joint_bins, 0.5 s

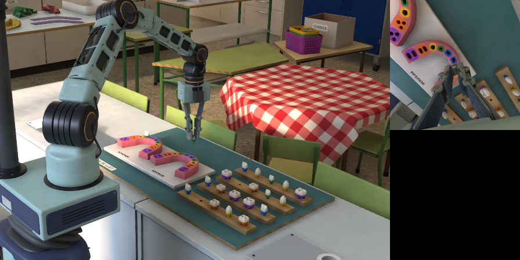R joints -34 49 -28 79 23 58 -67, 594 168 139, 0 -1 -100, 93 -36 0, 11. Torso joints 331. Base. Camera -650 -1184 882, 63 68 -37, 74 -67 2

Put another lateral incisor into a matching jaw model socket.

97 151 120 87 139 149 197 14 128 128 128 128
